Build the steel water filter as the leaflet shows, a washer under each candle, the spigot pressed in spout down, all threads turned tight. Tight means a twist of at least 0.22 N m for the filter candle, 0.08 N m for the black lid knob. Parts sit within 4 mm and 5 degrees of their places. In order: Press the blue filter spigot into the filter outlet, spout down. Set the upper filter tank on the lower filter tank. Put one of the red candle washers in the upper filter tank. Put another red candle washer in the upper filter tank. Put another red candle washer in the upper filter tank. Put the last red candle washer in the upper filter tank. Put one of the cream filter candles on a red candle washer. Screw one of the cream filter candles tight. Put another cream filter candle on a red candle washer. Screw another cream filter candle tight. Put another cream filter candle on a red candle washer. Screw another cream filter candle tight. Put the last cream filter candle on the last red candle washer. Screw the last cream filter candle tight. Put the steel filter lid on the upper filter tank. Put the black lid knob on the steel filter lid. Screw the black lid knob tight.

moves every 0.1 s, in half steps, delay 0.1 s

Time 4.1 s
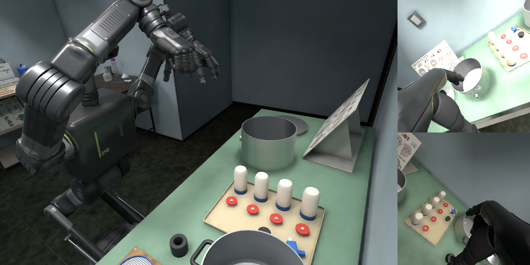C529 R488545412500600500590500456072t515488623i515606624m506544574r490540566l479539560e425534366 L500566494500600500410500544096t515512623i523394624m506394625r490460566l479461560e441551567

B497497547
B496497557
B495497561
B496496558
B497497546
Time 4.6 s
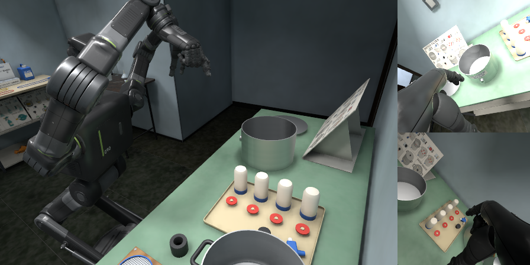C529 R492545432500600500597500474072t515488623i515606624m506544574r490540566l479539560e440534375 L487566515500600500403500526096t515512623i523394624m506394625r490460566l479461560e414551575

B498498531
B499499513
hold
hold
hold
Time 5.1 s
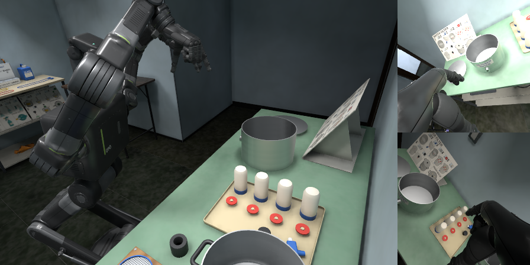C529 R492545440500600500598500482072t515488623i515606624m506544574r490540566l479539560e443534378 L481566522500600500402500519096t515512623i523394624m506394625r490460566l479461560e407551576

hold
hold
hold
R500502502502498500500
R501506508506498501500
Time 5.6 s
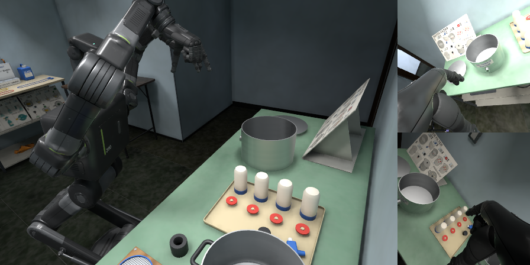C529 R492545440500600500598500482072t515488623i515606624m506544574r490540566l479539560e443534378 L481566522500600500402500519096t515512623i523394624m506394625r490460566l479461560e407551576

R502510516512496504500e504506499
R502512525517494505500e505506497
R503514535523492508500e509512495
R502518543529490509500e511514494
R498520550535488511500e513516492
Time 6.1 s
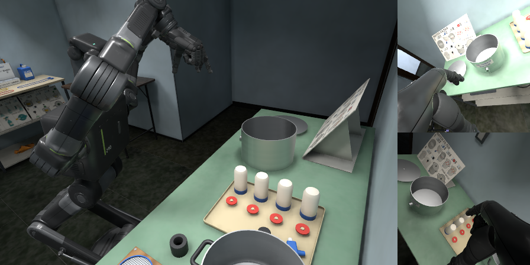C529 R493549447495599513599507487072t515488623i515606624m506544574r490540566l479539560e445536377 L481566522500600500402500519096t515512623i523394624m506394625r490460566l479461560e407551576

R497520556538488514500e516520490
R492516564544490517500e518524491
R487512569552492520500e518526489
R485504571557492525500e518528487
R483496570562494532500e520530487
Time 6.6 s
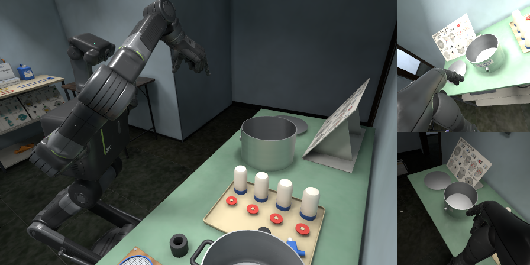C529 R491553464479586547597523501072t515488623i515606624m506544574r490540566l479539560e449542374 L481566522500600500402500519096t515512623i523394624m506394625r490460566l479461560e407551576

R481486570565496536500e521534485
R482472566571500541500e521536485
R487460559574504548500e519538483
R497448546577508554500e521546481
R509440534578512560500e523550483
